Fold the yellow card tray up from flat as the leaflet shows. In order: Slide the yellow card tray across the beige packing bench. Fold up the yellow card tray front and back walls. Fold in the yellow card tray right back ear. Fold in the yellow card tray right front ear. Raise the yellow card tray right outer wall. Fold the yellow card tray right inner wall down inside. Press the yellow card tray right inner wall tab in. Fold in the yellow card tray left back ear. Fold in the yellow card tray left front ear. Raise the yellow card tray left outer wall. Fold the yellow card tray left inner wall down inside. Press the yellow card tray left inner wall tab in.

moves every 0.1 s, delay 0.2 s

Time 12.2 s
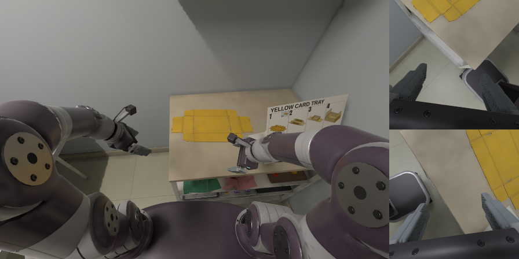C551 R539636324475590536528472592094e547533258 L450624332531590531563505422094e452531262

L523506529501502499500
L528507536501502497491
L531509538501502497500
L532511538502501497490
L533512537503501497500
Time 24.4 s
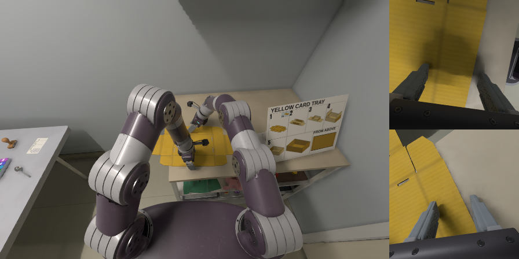C552 R495679397453588506528508596057e533590336 L499681342521598505500505400088e476560314

hold
hold
hold
hold
hold
R500500496 L499500503
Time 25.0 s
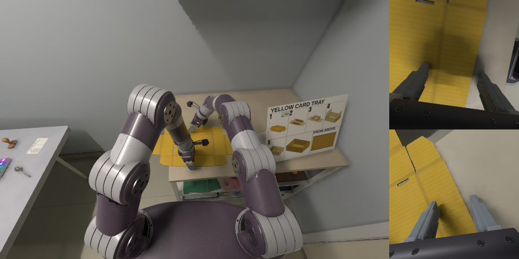C552 R494679397453588506528508596056e532591336 L499681342521598505500505400087e476560314

R501499493 L499499506
R501499492 L499499508
R500499492 L499499507
R500499492 L500499507
R500500490 L500498508
R500499489 L500495510
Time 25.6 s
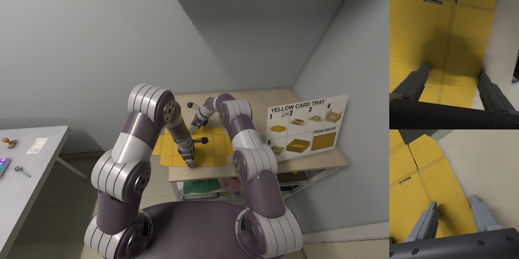C552 R495679394453588507528507596058e533587335 L499681345521598504500504400089e476561316

R499498488 L501490511
R499497486 L501487512
R499496485 L501487514504499500507
R499499486496499500506 L502491514
L502494513
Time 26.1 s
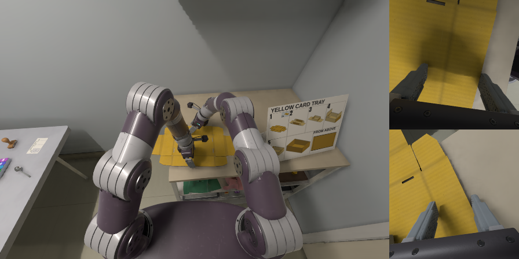C552 R495677393453588510528504596060e533583333 L498679345520598501500501400091e475559315

R498504488494500500500
hold
hold
hold
R498507492 L502501508
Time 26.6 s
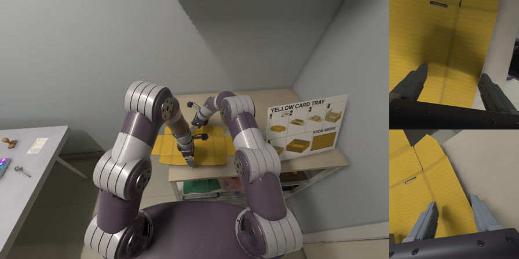C552 R495676393454588511528503596059e533583333 L498678346520598500500500400091e475559316

R498510497 L502505503
R499509501 L502506499
R500505503 L502505496
R500502502499500500514 L501502496502501499514
L500501497
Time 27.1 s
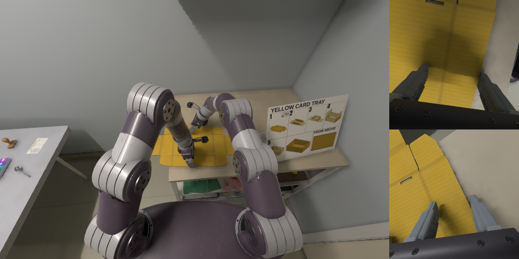C552 R495679394453588506527508596056e533588335 L499681344520598505500505400088e476560315

R500499497500500500495 L500500501500500500494
R500500495 L499500505
R500500493 L499500506
R499500490500500500500 L500498508
R499499489 L500495509
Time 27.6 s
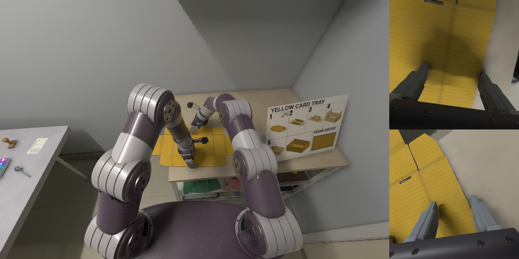C552 R495679394453588507528507596058e532588335 L498681345521598503500503400090e476561316

R499498487 L500490511
R499497486 L501488513
R499496486496500500507 L502487514504500500507
R499495485 L502487515
R499494485 L502488515
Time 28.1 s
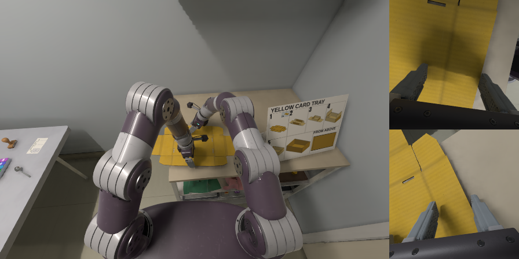C552 R495676393454588510528503596059e533583333 L498678345520598500499501400091e475559316

R499494486 L502489515506499499500
R499494486 L502489515
R499494486 L502490515
R499494487 L502491514
R499493487 L502492515
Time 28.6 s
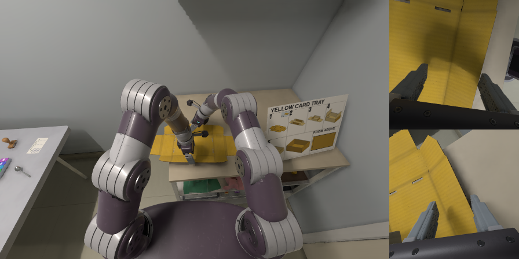C552 R495671391454588510528504596058e533578332 L498673348520598501500501400091e474557315

R499493487 L502493515
R499497490
hold
hold
R499501495
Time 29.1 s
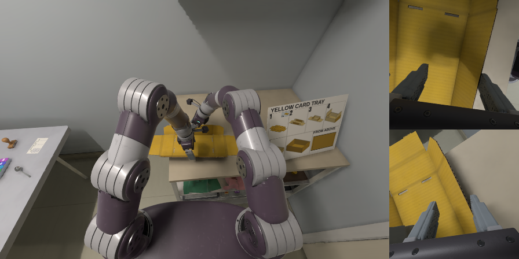C552 R495667388453588508528506596057e533574330 L499671351521598503500503400089e473556313

R500502498499501500490 L500500501502500500505
R504504515501506498500 L501504495
R508506533503511495460 L501508487502500500505
R506508538505510493460 L500510483
R502512530506506492483 L500510482500500500490
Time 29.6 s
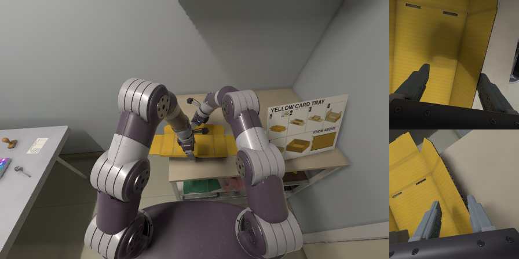C552 R497669398459590515538501593006e533578331 L499673348521598505500506400080e474556313

R500519518505503493500 L501513481502500499500
R500525506502502494500 L500516482504500499492
R500517494501501496500 L499509492505501499500
R500504486500500497500 L499499501506501497474
R500489483501499498500 L499488503507501494500
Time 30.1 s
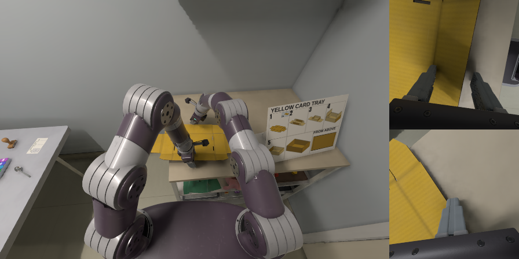C552 R497678403469593521541493591000e529587334 L499679341522597510499511401062e475559310

R499481481501497499500 L499479503509501493500
R499479481504492499500 L499479505509501493500
R499485480505488498500 L500482509509501494500
R499492483504489499500 L500487512508502495500
R499498485503490500500 L500490512506502496500e493501495
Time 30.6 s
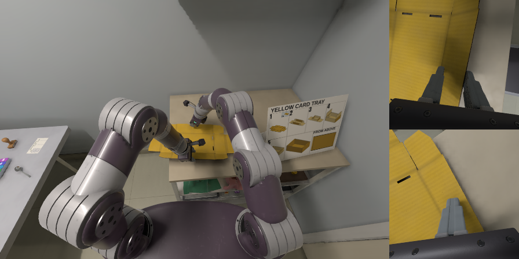C552 R497671394470592523531487594000e529574329 L499670345533591525500527404036e467558297

R499501486502490501500 L500494507504501497500
R499501486502490501500 L500498503
R500502486502490502500 L500497508504500497500
R500502487503491504500 L500495515507501495500
R500501491502494504500 L500497519509503494500
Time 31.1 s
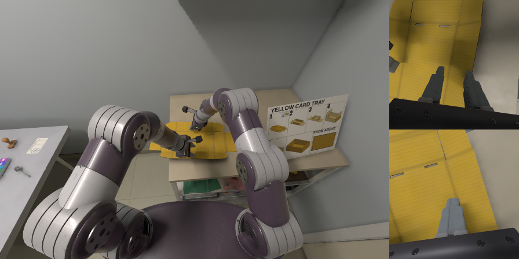C552 R496672386463590521511482598000e530571326 L499667351541585533500536407036e464560295

R500500496500497504500 L500500519509503494500
R500499499500499504500 L500503517
R500499499500499503500 L500506513
R500499498500499502500 L500510498498500500500
R500499496500498502500 L500513484495500500500
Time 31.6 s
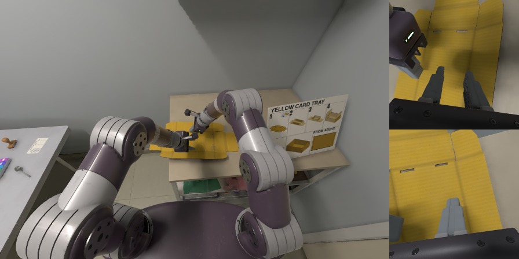C552 R496672384457588521508481598000e532571325 L499669360547579539499545410036e462567297

R500499491500495502500 L500511482495500500500
R500501487500494501500 L500508487496500500500
R500503488500496500500 L500505493497500500500
R500503494500500500500 L500501496499500500500
R500500510500507500500 L500498491502500500500
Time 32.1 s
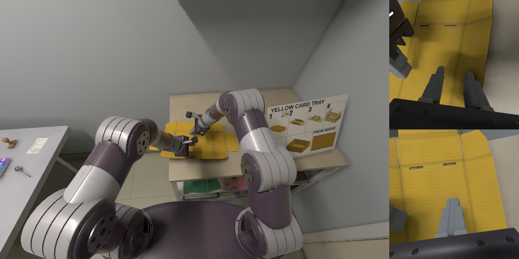C552 R496673380453587517501481598000e533571325 L499674354547582533499537407036e462568298

R501497525500514500500 L500496484504500500500
R501495527499516500500e499504503 L500491481506500500500e497494477
R501493522498515499500 L500488481506500500500e497492477
R502492520498514499500 L500492488
R502493518499512499500
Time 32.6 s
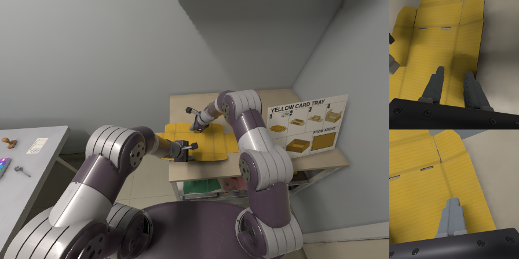C552 R497672391459588526525483595000e532574327 L499671346547579540500545411036e461567287

R501496511499508499500 L501500499
R500498503500503500500
hold
hold
hold
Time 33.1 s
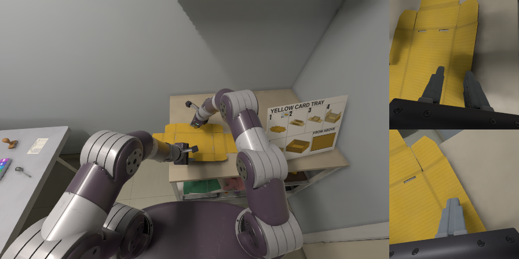C552 R497671395462588529534484593000e531574328 L499671345547579539499545411036e461567286

hold
R500500509498502499500 L500499500498500502507
R500501521495505499500 L500498499495499504522
R501507530493506498500 L500499499491498506500
R502513534493505497500 L500500500488497508512
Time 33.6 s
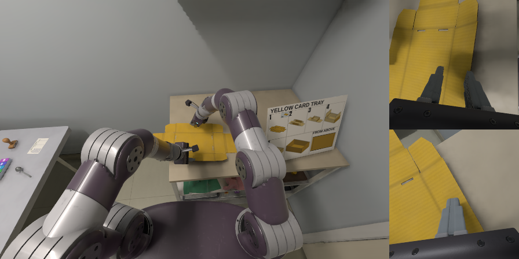C552 R497671400464589527537488592000e531578331 L499671345545582537499542409058e462565289

R501519522495504497500 L500501499487497509500
R501521506 L500503498487498509500
R500512498 L501510497488498509500
L501518497489498509500
L501519500491499507500
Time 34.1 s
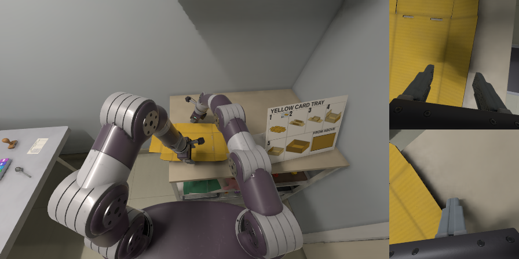C552 R497680409469592522542493591000e529594336 L499675344527595515498516401070e471556306

R499500499 L500517502495499504496
R499499495500500499500 L500509503
R500498491 L500500504502500499494
R500497490499500499500 L500496504504500498500
R500498491499500499500 L500496504504500498500
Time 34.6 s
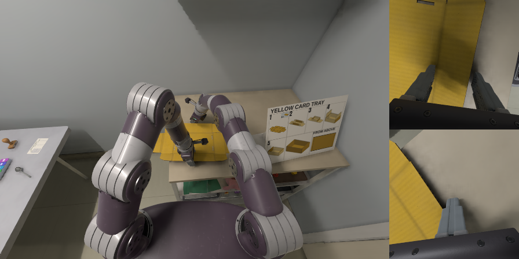C552 R497680407469593522542493591000e529592336 L499681346522597510499511401062e476560315

R500500494
R500502495 L500499502501500499500
hold
hold
R500498491 L501494502503500498491
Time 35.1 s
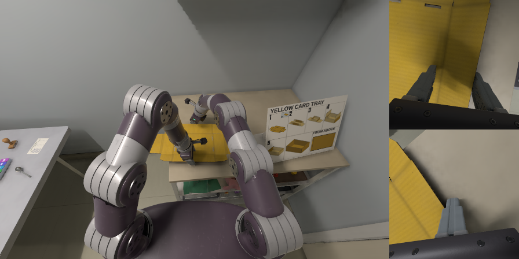C552 R497679406470593522542492590000e529590335 L499680346524596512499513401063e474560314

R500493487500499499500 L502490501505500497473
R500489484500498499500 L501487499506501497500
R500490482499497499500 L500487500506501496500
R499488482502493499500 L500485506507501495500
R498487480504488498500 L500483511509501494500
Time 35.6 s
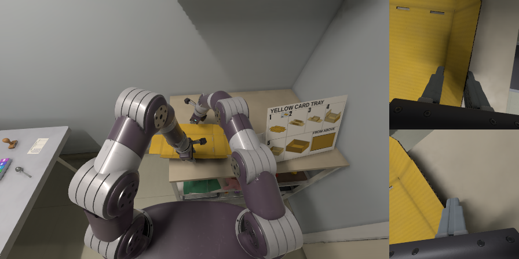C552 R497675401470593522540491591000e529582332 L499675345529594519499520402036e471558307

R498493480504488499500 L500484513509502494500e490500488
R499498482503489500500 L500488513507501495500e492500496
R499501483501490500500 L501493510504501497500
R499504482500490501500 L501496507503501499500
R499507481501490502500 L501495512506501497500
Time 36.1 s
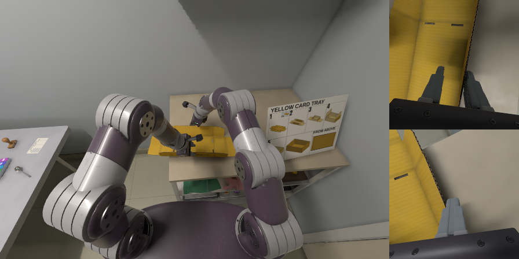C552 R496669393467591524519482597000e529573327 L499668351538588528499531405037e466556302

R500508482501491504500 L500494519509501494500
R500508486499493505500 L500496522510502493500
R499505493499496504500 L500499523510503494500
R500502496499498504500 L500503520
R500502496499499503500 L501507515
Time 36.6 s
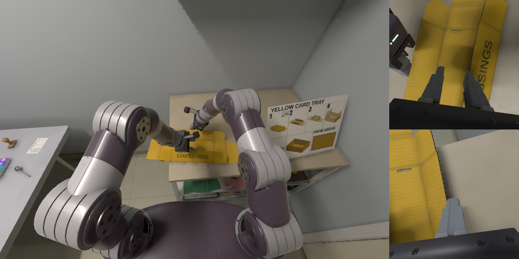C552 R496671388459589522508480598000e532572327 L499667359546580538499543410036e463562301

R500498498500499502500 L501509499498500500500
R500498496500498502500 L500511484495500500500
R500500491500496502500 L499510482495500500500
R500502487500494501500 L499508488496500500500
R500503488 L500505494
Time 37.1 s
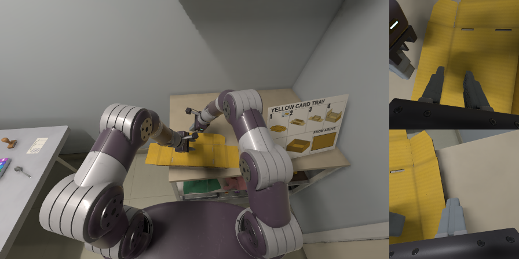C552 R496672385454587519504481598000e533572327 L499673358547582534499539408036e463565304

R500502494 L500501496
R501500510500507500500 L500498491502500500500
R501498525500514500500 L500496485504500500500
R501495527499515499500 L500491481505500500500
R501493522498515499500 L500488480506500500500
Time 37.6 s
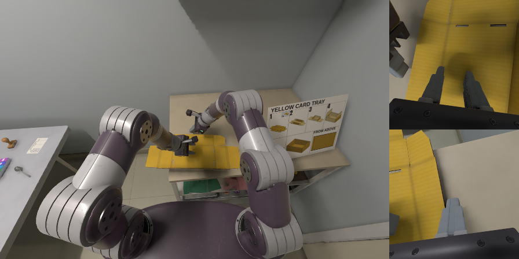C552 R496673388455587522512481598000e533574327 L499673353547581535499540408036e463565300

R501492519498514499500 L500492488
R501493517499513499500 L501497495
R501496511500508500500
R501498504500503500500
hold
